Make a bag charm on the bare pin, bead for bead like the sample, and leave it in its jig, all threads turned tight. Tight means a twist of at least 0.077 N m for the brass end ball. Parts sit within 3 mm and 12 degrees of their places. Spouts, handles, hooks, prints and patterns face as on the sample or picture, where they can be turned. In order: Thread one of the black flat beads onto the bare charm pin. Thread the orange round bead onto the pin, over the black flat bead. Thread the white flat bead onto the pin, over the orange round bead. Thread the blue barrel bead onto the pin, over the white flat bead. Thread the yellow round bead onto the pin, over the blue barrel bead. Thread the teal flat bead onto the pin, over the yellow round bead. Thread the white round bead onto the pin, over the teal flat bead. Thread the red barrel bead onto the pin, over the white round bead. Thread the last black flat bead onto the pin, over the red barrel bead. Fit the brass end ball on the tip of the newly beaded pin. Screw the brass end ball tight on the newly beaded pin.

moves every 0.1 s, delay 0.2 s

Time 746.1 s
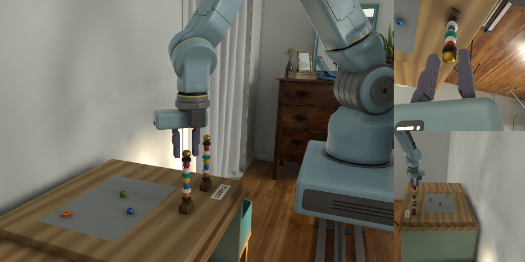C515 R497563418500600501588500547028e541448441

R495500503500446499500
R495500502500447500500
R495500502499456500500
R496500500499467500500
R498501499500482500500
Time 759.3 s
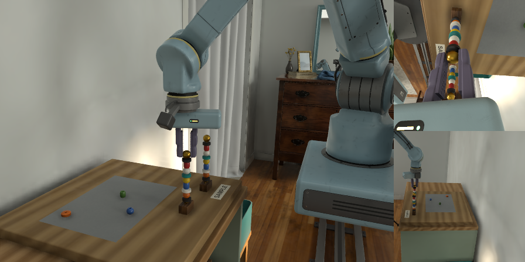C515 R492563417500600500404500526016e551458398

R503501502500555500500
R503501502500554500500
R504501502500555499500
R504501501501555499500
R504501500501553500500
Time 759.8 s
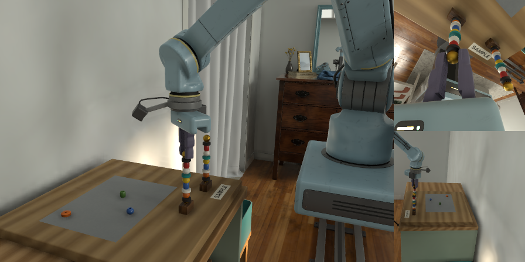C515 R493563418500600499474501597016e553469384

R504501500501545500500
R503501500500533500500
R501501500500519499500
hold
hold
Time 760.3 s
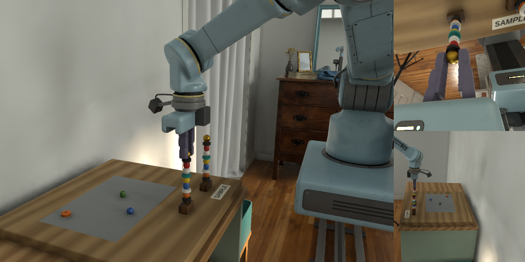C515 R495563418500600500544500590016e555478375

hold
R500500500501500500512
hold
hold
R500500501500499500500
R500500501500493500500
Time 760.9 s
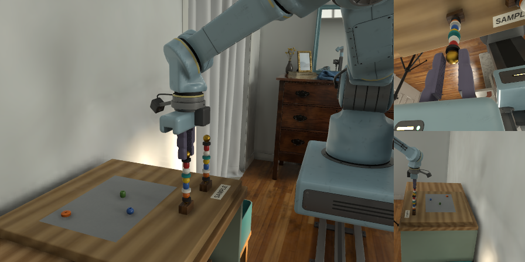C515 R495563418500600500545500589028e555479375

R499500502500481500500
R497500503500467500500
R496500504499454500500
R496500502499448500500
R495500500500446500500e494480523
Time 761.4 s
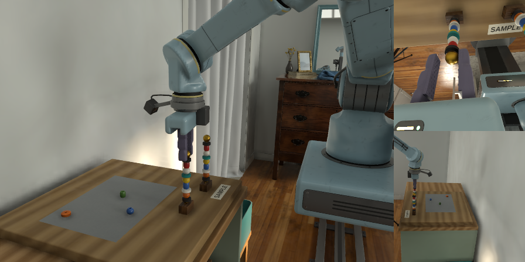C515 R494563419500600500510500599028e553472381

R494500498500446500500e495482522
R495500497500446500500e494482524
R496499496499445500500e495483524
R497499494499446500500e496485523
R498500494500446500500
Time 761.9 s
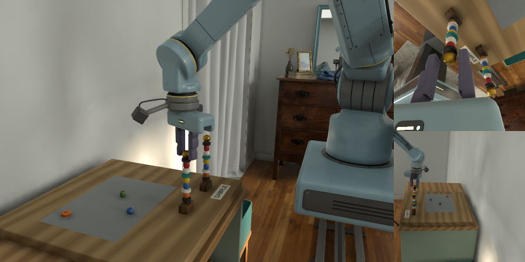C515 R491563419500600500421500561028e550461394

R499500494500446500500
R500500493499445500500
R501500494499445500500
R503500495500446500500
R505500495500446500500
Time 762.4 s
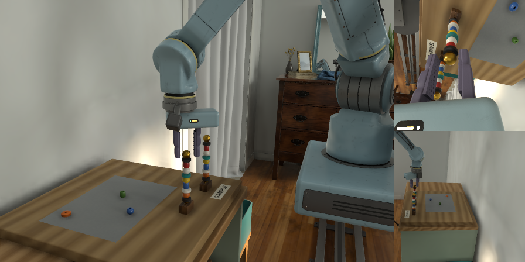C515 R491563415500600500407500463028e548454407

R505500496500445500500
R505499497500446500500
R506500498499446500500
R507500500499446500500e498494518
R506500502500446500500
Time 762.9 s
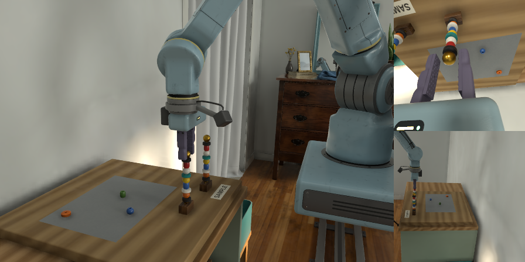C515 R493563413500600500483500401028e546450418

R506500502500446500500
R505500504499446500500
R505500505499446500500
R504500505500446500500
R502500505500446500500
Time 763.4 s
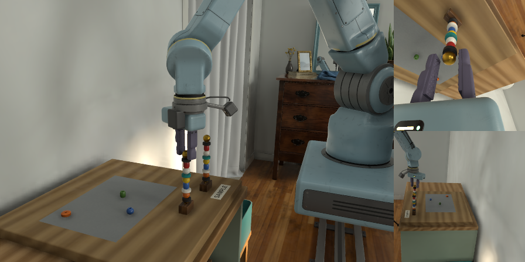C515 R496563414501600500576499435028e544448429

R501500506499446500500
R500500507499447500500
R499500506499446500500e495501518
R497500505499446500500
R496500505499446500500
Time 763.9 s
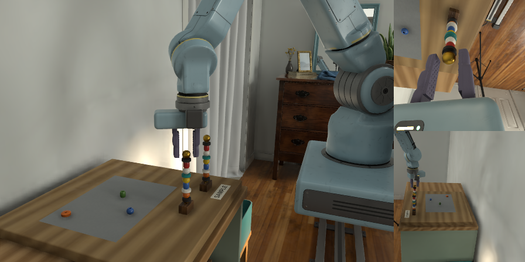C515 R497563418500600500595499531028e542448440

R495500505500446500500
R495500503500452500500
R496501502499461500500
R498500502499475500500
R499500500500489500500
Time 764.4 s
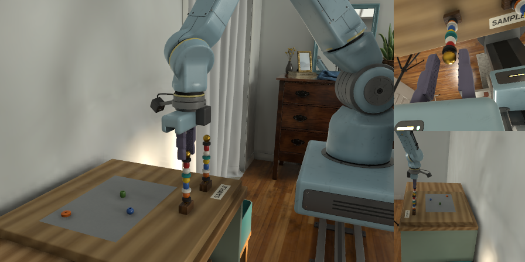C515 R494563420500600500529500596028e538450450

hold
hold
hold
R499500498
R499500496500500500483
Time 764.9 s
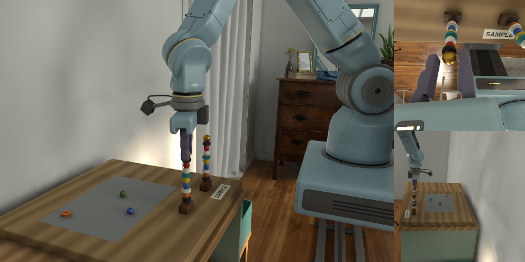C515 R494563420500600500513500599028e537450451

R499500497
hold
hold
hold
hold
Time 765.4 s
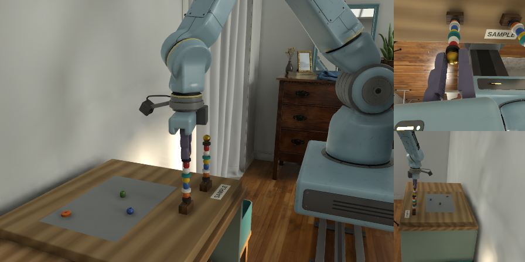C515 R494563419500600500513500599016e537450450

R500500500500500500490
hold
hold
hold
R500500500500502500500
R501500500500513500500
